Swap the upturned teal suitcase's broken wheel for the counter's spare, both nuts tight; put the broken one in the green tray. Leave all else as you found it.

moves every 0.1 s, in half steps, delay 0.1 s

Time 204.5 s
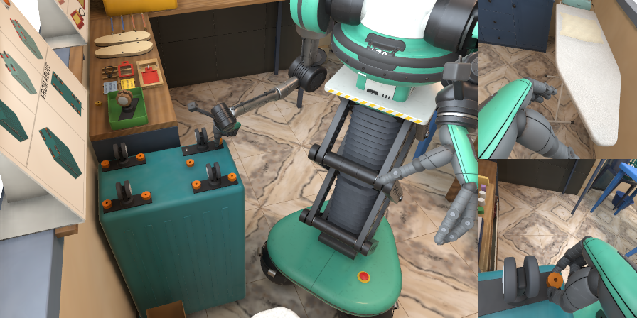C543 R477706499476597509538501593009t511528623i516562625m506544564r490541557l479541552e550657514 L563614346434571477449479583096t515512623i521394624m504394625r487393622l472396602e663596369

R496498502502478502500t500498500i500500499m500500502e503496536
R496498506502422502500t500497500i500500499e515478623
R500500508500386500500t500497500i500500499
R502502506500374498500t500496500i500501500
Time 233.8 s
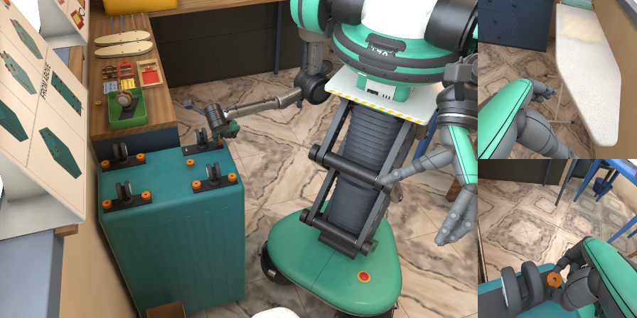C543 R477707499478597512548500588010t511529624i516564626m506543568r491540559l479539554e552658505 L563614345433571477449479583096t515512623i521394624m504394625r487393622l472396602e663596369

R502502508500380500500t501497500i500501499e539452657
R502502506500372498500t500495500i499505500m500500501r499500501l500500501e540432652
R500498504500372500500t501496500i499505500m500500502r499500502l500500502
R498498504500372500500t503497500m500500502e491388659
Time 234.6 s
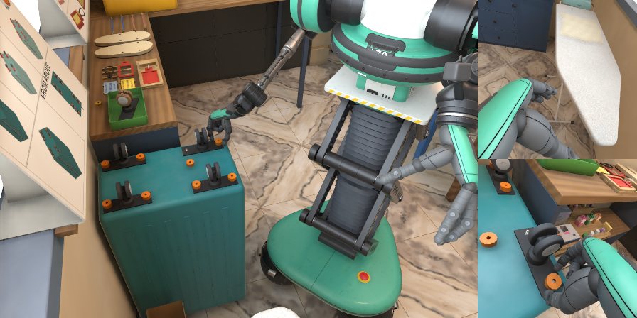C543 R476707499488597478411500546019t515522625i515569626m507543571r490540563l479539557e551626561 L563614346433571477449479584096t515512623i521394624m504394625r487393622l472396602e663596369

Rt500506500i500493500
Rt500501500i501493500
Ri500495500
Rt501507498i501493498
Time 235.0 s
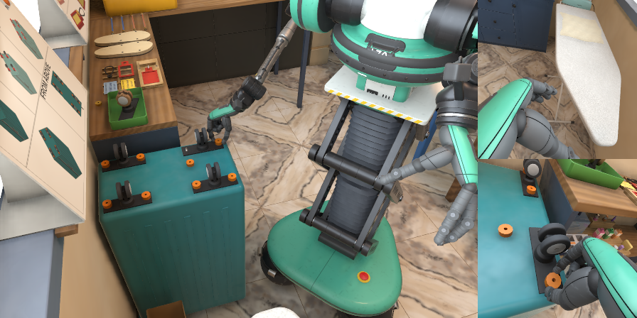C543 R477706499492597476405500532011t514527625i515563626m507543574r490540565l479539559e548621565 L563614345433571477449479583096t515512623i521394624m504394625r487393622l472396602e663596369

Rt502514497i502489496m500500497r500501498l500500498
R502500500500522500500t502518495i503486494r500500497
R502500500500568500500m500500497l501500497e546578442
R502500498500608500500m500500497r500500497e556620398
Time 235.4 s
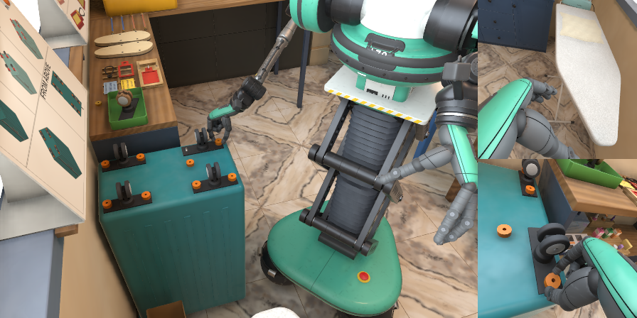C543 R477707499491597476407500536010t515527625i516561626m507543572r490540564l479539558e550622564 L563614346434571477449479583096t515512623i521394624m504394625r487393622l472396602e663596369

R504500494500624500500t502516496i501487496m500500497r500500497l501501498e521622379
R502500494500628500500m500500497l500500498e473604383
R500500494502628500500m500500497r500500497l500500498e441584388
R498498496502620500500e447570386
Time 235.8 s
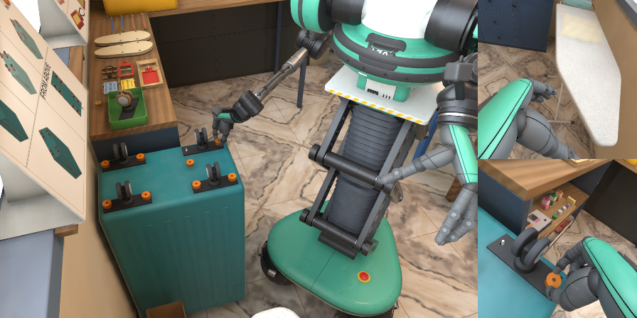C543 R477707499476597489460501592009t514528624i516562626m507544568r490540561l479540555e554644543 L563614345433571477449479583096t515512623i521394624m504394625r487393622l472396602e663596369

R496498496502604500500t504516496m500500497r500501497l500501498e473556379
R494498496500590500500e508548346
R496498498500572500500t504510498i501490497r500500499l500500499e523534335
R500500498502542500500t502502500i500497499m500500501r500499501l500499501
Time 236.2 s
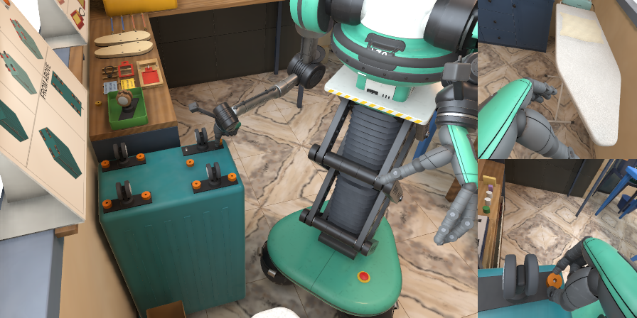C543 R477706499475597508533501594009t511529624i515562626m507544565r491541558l479540553e549656518 L563614346434571477449479583096t515512623i521394624m504394625r487393622l472396602e663596369

R498500500502500500500t501498500i500500499m500500502e505502486
R496498506502444502500t500498500i500500499e510486592
R498500508500398500500t500497500i500500499
R502502508500376500500t500496500i500501500
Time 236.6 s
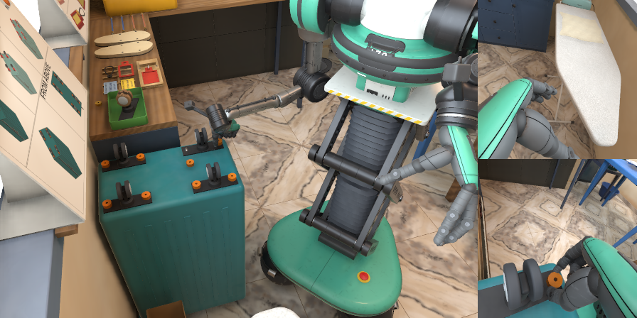C543 R476706499476597509536500593012t512528624i515565626m507544566r491540559l478539554e552657512 L563614345434571477449479583096t515512623i521394624m504394625r487393622l472396602e663596369

R502500504500372500500t501494500i500506500m500500502r500500502l501500502
R500498504500370500500t502495500m500501503r500500503l501500504e511400662
R496498504500370498500t502498500m499501504
R494498504500372498500t501502500m499501503r500500502l500500503e452364642
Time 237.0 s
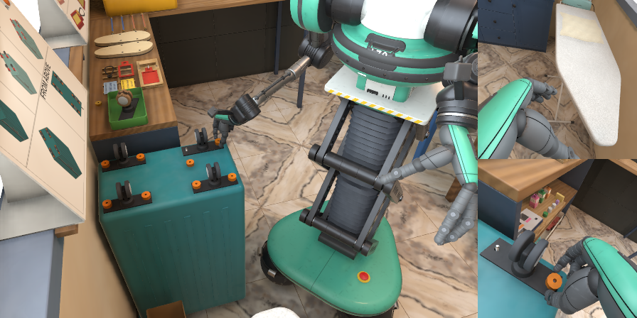C543 R477707499477597488451499587020t513521624i515569625m507544568r491539560l479539555e558644543 L563614346433571477449479584096t515512623i521394624m504394625r487393622l472396602e663596369

R496498502498386500500t501507500i500496500m500499505r499501505l500500503
R498496500498430500500m500499504
Rt501506500i500495500
Rt500505500i500495500
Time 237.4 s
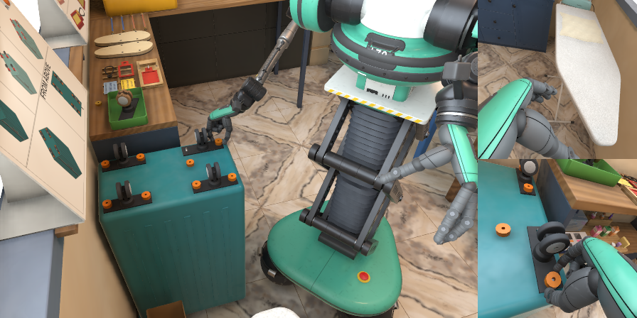C543 R477707499492597476405500532014t515526625i515567625m506543573r490540565l479539560e548621565 L563614346434571477449479584096t515512623i521394624m504394625r487393622l472396602e663596369

R498498500498502502500t500500499i500495500
Rt500499500i500495500e498500500
R498500502500516500500t500505499i500497499
R500500500500560500500t501512498i501493498m500500498r500500498l500500498e538566452
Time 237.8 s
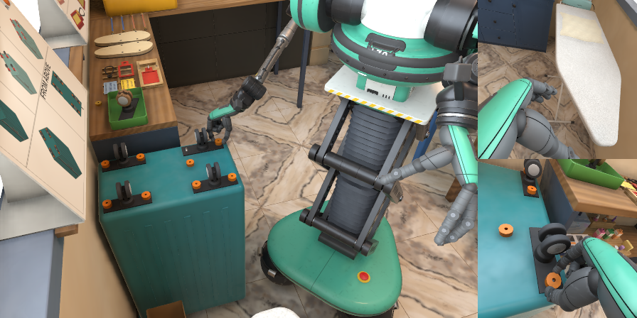C543 R477706499492597475405500531012t515526624i515563626m506543574r490540566l479539560e549621565 L563614345433571477449479583096t515512623i521394624m504394625r487393622l472396602e663596369

R502500498500602500500t502518495i502489496m500500497r500500497
R504500494500624500500t503519495m500500497l501500497e535626378
R502500494500628500500m500500497r500500497e479608385
R500500494502628500500t504516496m500500497r500500497l501501497e443588390
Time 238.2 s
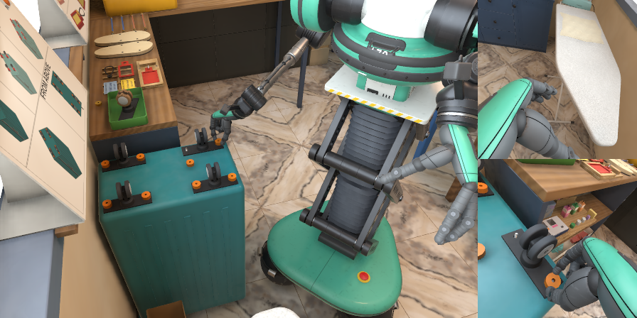C543 R477707499480597483438501578009t513528624i516562625m506544572r490540564l479539558e557638550 L563614346433571477449479583096t515512623i521394624m504394625r487393622l472396602e663596369

R496500496502624500500i502488496m500500497e445574384
R496498496502608500500m500500497r500500497l500500498
R494496498502590502500m500500497l500500498e502550354
R494498498500576500500t505511497i501491497e525538331
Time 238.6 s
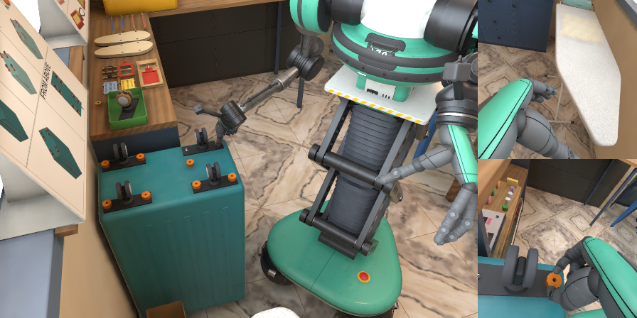C543 R477707499475597504516501599009t512529624i516562625m506544568r490540561l479540555e548653527 L563614346434571477449479583096t515512623i521394624m504394625r487393622l472396602e663596369

R498500498500550500500t503504499i500497499m500500501r500500501l500501500e519518373
R498500500502512500500t501499500i500500499m500500502l500500501
R496498506502454502500t500498500i500500499e505490576
R498500508502406500500t500497500i501500500e520472645
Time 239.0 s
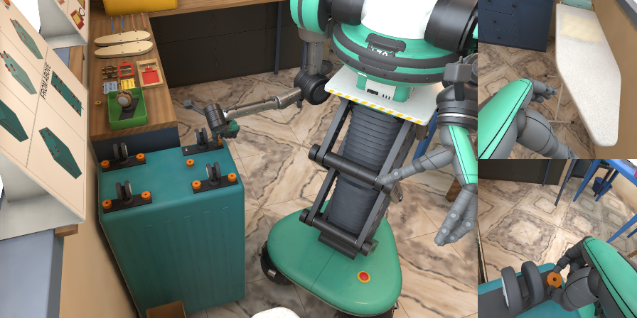C543 R477706499477597512548500588010t512529624i516565625m506544568r490540560l478540554e552658505 L563614345433571477449479583096t515512623i521394624m504394625r487393622l472396602e663596369

R502502508500378498500t500497500i500501500e539452659
R502500506500372498500t500496500i500503500e538430653
R500498504500372500500t500497500i500503500
R498498504500370500500e489384659
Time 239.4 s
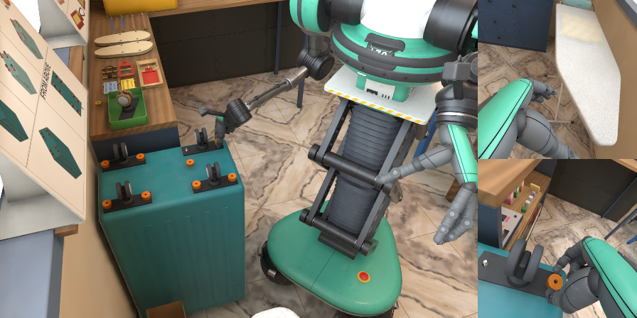C543 R476707499475597494477500597016t513524624i516566625m506544568r490540561l478540555e557650533 L563614346433571477449479584096t515512623i521394624m504394625r487393622l472396602e663596369

R498500502498370500500t501500500i500502500m500500502r500500502l501500502e460364648
R498498502498378498500i499501500m500500504l500500502
R500496500498420498500t501501500i499501500r500500502
R500498498498466500500t501501500r500500502l500500502
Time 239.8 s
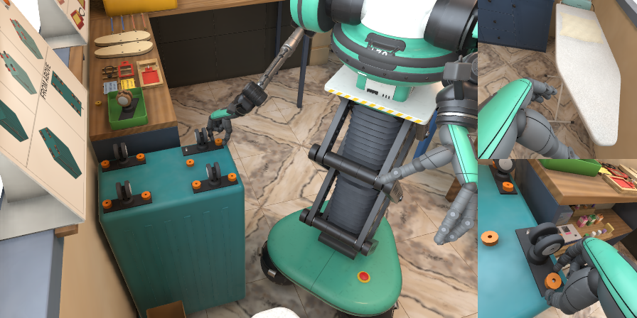C543 R477707499489597478410500545018t513523624i516569625m506544570r490540562l479540556e551625562 L563614346433571477449479584096t515512623i521394624m504394625r487393622l472396602e663596369

R500498498m500500502r500500502
Rr500500502
Rt501500500i500501500r500500502l500500501
Rm500500501
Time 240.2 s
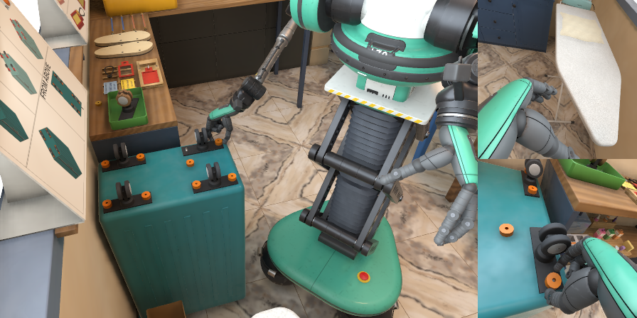C543 R477706499492597476405500531017t514524624i515569625m507543573r490540564l478540558e548620565 L563614345434571477449479583096t515512623i521394624m504394625r487393622l472396602e663596369

hold
R498500502l501499501
R498500502
hold
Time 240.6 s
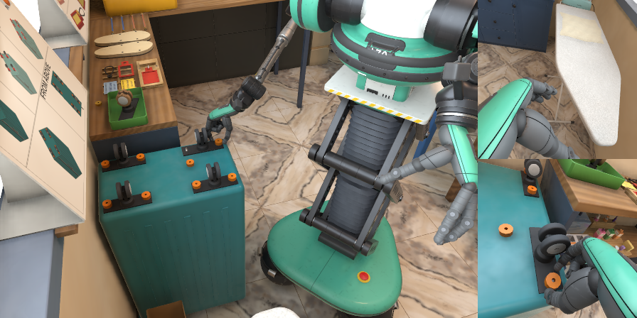C543 R477706499492597475405500531018t515524624i515570625m507543574r490540566l478540559e549620565 L563614346434571477449479583096t515512623i521394624m504394625r487393622l472396602e663596369

hold
R500500500500496500500e490494504
R500502498500494500500t500502500i499499500
R500502498500494500500t500504500i499497500
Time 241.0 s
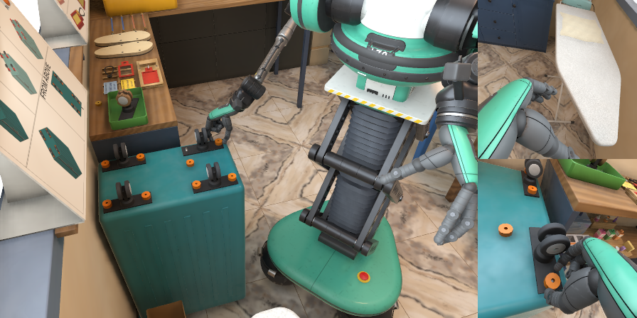C543 R477707500493597475404500529018t515524624i515570625m507543574r490540566l479539560e548620565 L563614346434571477449479583096t515512623i521394624m504394625r487393622l472396602e663596369

Ri500497500
Rt500504500i500496500
Rt500499500i500496500
Ri500496500
